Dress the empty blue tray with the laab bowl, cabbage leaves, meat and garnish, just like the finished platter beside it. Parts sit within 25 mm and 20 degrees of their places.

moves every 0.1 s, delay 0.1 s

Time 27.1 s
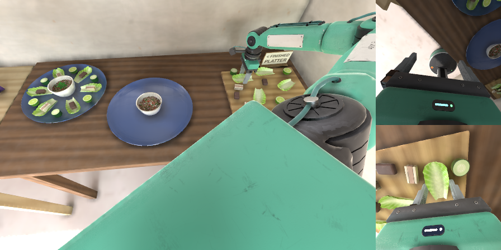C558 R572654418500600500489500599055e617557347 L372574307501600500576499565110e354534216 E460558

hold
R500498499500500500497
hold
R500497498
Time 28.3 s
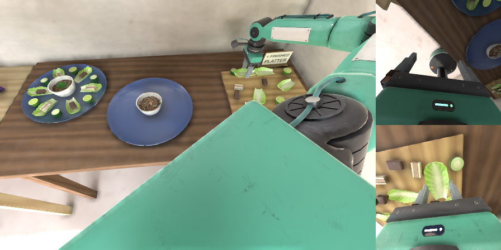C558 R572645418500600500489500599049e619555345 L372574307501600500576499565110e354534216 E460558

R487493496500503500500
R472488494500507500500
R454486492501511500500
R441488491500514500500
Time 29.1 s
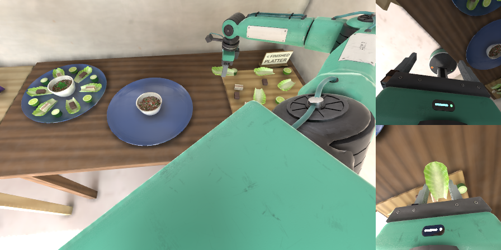C558 R540639414500600500516500599050e609562354 L372574307501600500576499565110e354534216 E460558

R430499489500516501500e456518526
R430498489500516500500e452517525
R431499488500516500500
R430499489500516501500
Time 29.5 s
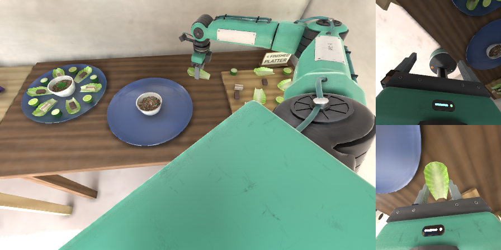C558 R510639409500600500539500592050e591569365 L372574307501600500576499565110e354534216 E460558

R430499489500516501500
R431499488500515500500
R430498488500516500500e435510512
R430499489500516500500
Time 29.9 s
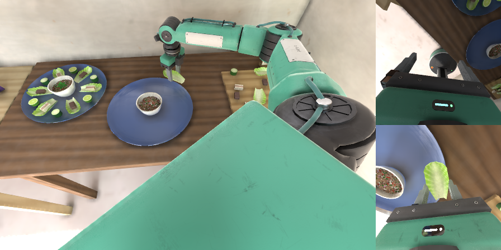C558 R480639405500600500559500581050e568577372 L372574307501600500576499565110e354534216 E460558

R431499489500516501500
R433503488500515501500
R446515491500512501500
R462529494501509500500
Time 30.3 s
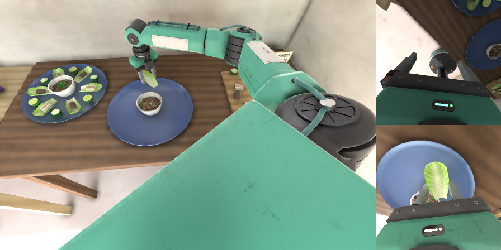C558 R451640400500600499576500565050e541580373 L372574307501600500576499565110e354534216 E460558

R482535497501505500500
R495533499e487512494
R502526500
R502516500
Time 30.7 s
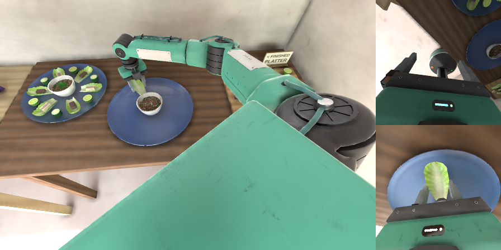C558 R440653399501600500582500558050e529586370 L372574307501600500576499565110e354534216 E460558

R501507499
hold
hold
R501500499500500500513
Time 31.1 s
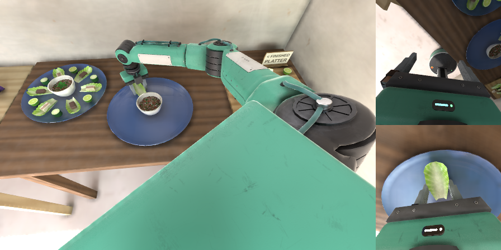C558 R440657399500600500582500558050e528587369 L372574307501600500576499565110e354534216 E460558

R501498499
R501487499
R503473499
R514460495
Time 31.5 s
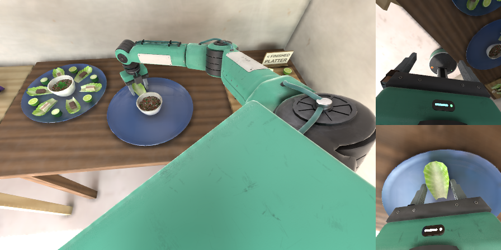C558 R440655399500600500582500558063e529587370 L372574307501600500576499565110e354534216 E460558

R528456489
R545468483500502500500e546487508
R558484478499503500500e558493503
R564495476499504500500e563495498
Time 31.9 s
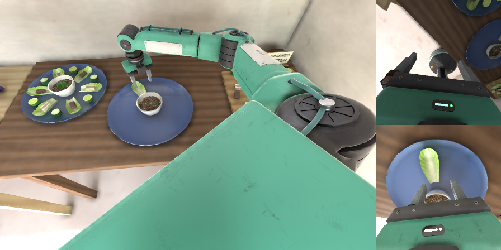C558 R451640395500600501582500557063e543581373 L372574307501600500576499565110e354534216 E460558

R565499476499506499500
R565500475499506499500
R565500475500506500500
R565500475500507500500
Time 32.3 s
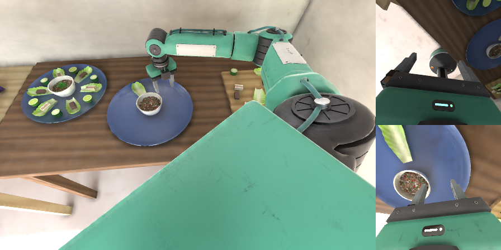C558 R477639385500600500586500551063e570579371 L372574307501600500576499565110e354534216 E460558

R565500474499507499500
R564499474499506499500
R564499475500506500500
R564499476500506500500
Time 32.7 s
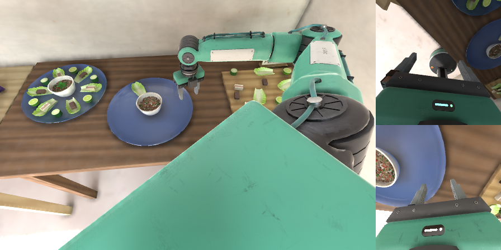C558 R501639376500600500590500543063e596571361 L372574307501600500576499565110e354534216 E460558

R564499475499506500500
R563499475499506499500
R563499475500507499500
R562499476500506500500e534458454
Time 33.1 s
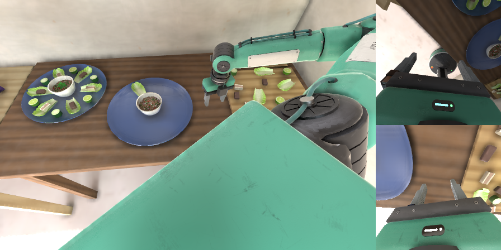C558 R528639366500600500594500535063e618555345 L372574307501600500576499565110e354534216 E460558

R562499476500506500500
R560502476500506500500
R556505478500506499500
R546510482500505499500
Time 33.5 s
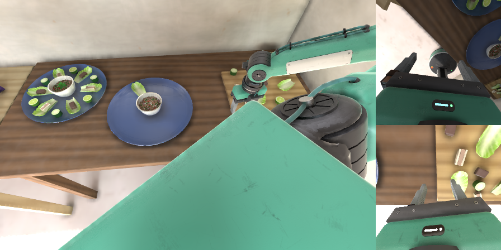C558 R558640356500600501597500525063e632536325 L372574307501600500576499565110e353534217 E460558

R535514487499504500500
R520514492
R509512496
R502507497
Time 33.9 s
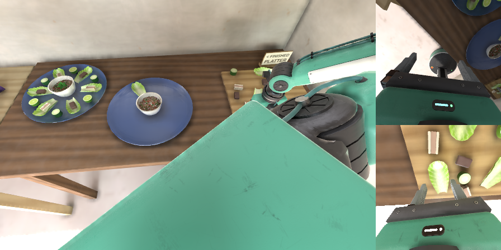C558 R573645350500600500598500519063e634527316 L371574307501600500576499565110e353534217 E460558

hold
R500499499
hold
hold
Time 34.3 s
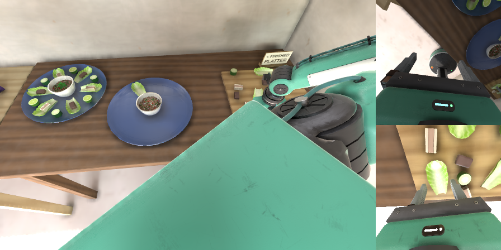C558 R574647350500600500598500520063e633528317 L371574307501600500576499565110e354534217 E460558

hold
hold
R500499500
hold
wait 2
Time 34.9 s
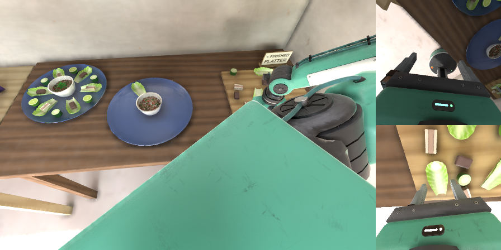C558 R574647350500600500598500520063e633528317 L371574307501600500576499565110e354534217 E460558

R500508497
R501516496501499500500
R501516497
R500511498
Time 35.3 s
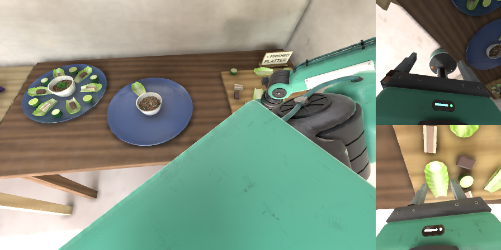C558 R574652349500600500598500520063e633529320 L371574307501600500576499565110e354534217 E460558

R500506498
Re500506501
hold
R500498499500500500497
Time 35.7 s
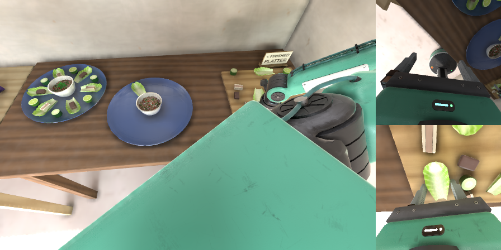C558 R574654349500600500598500521063e632531321 L371574307501600500576499565110e354534217 E460558

hold
hold
R500499499500500500497
hold
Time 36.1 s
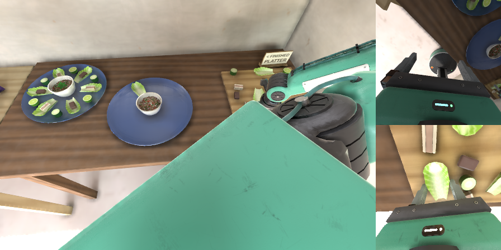C558 R574654349500600500598500521057e633532321 L371574307501600500576499565110e354534217 E460558

R500499499500500500497
hold
R500499499500500500497
hold
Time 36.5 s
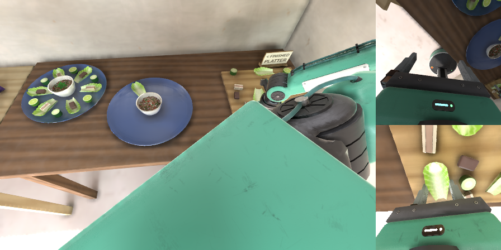C558 R574654349500600500598500521052e633532321 L371574307501600500576499565110e354534217 E460558

R500499499500500500497
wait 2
R500498498
R500489498500500500497
R500479499
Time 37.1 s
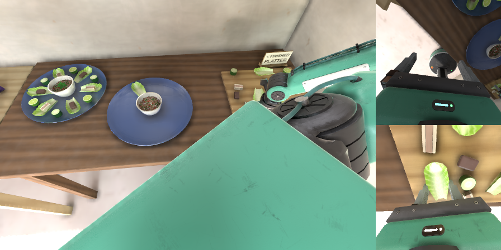C558 R574653349500600500598500521050e633532321 L371574307501600500576499565110e354534217 E460558

R499477499
R499481498
R500489499
hold
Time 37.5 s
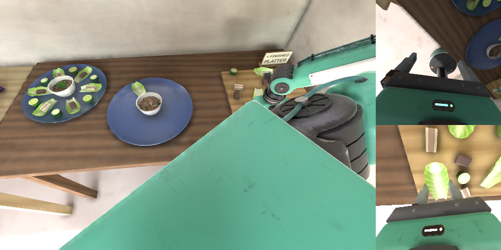C558 R574645349500600500598500521049e634527316 L371574307501600500576499565110e354534217 E460558

hold
hold
hold
R500499498
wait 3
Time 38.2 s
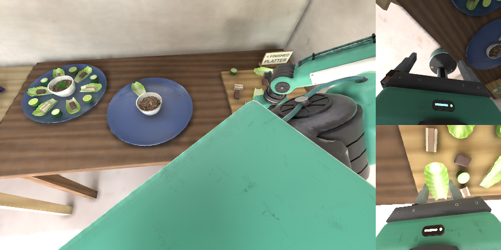C558 R574645349500600500598500521049e634526316 L371574307501600500576499565110e354534217 E460558

R489494504501502500500
R476490511501505500500
R460488519500508500500
R448488526500510500500
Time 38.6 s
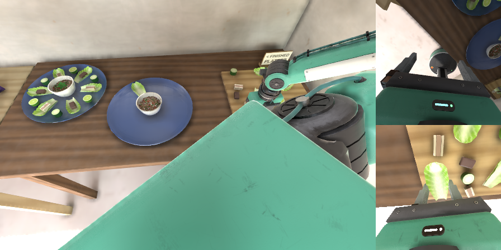C558 R567642353500600500599500516049e633529318 L371574307501600500576499565110e353534217 E460558

R441491529500510500500
R439494530500511500500
R438497530500511500500
R437498531500511501500
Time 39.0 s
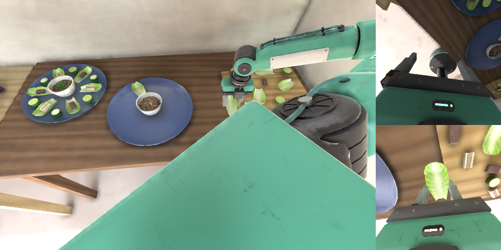C558 R542639365501600500600499500049e626546336 L372574307501600500576499565110e354534217 E460558

R438499530500510501500
R439499530501510500500e450538541
R439499530501511500500e445532538
R438498531501511500500e442528534
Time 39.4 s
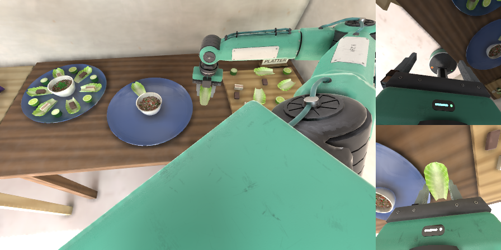C558 R516639379501600500599499484049e607564355 L372574307501600500576499565110e354534216 E460558

R439499530501511500500e440526529
R438499531501511501500e438522525
R439501531501510501500e437517521
R442504529501510500500
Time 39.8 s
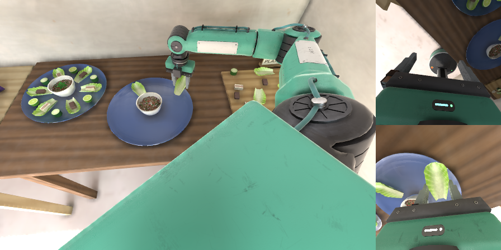C558 R489639392500600500595500468049e583575367 L372574307501600500576499565110e354534216 E460558

R454517523501508500500
R468529516501506501500
R485536509
R497533503
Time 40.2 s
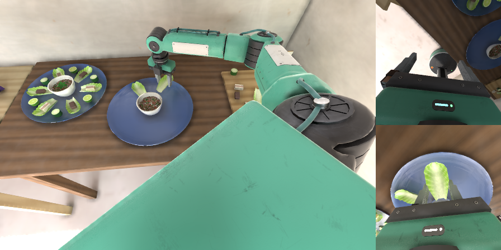C558 R471648401501600500591499458049e561582372 L372574307501600500576499565110e354534216 E460558

R502526500
R502516499500500500500
R502507499
R501502499
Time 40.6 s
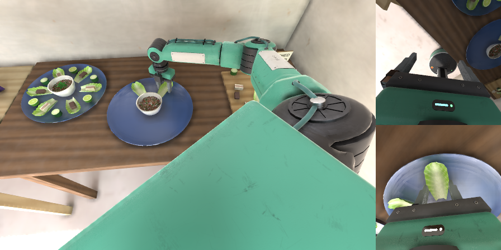C558 R471657402500600500591499458050e558587371 L372574307501600500576499565110e354534216 E460558

hold
hold
R500499499
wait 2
R501499499
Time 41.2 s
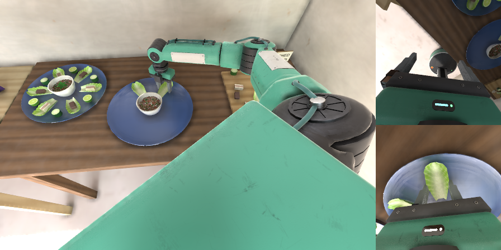C558 R471657402500600500591499458049e558587371 L372574307501600500576499565110e354534216 E460558

R501499499500500500513
R501500499
hold
R501491499
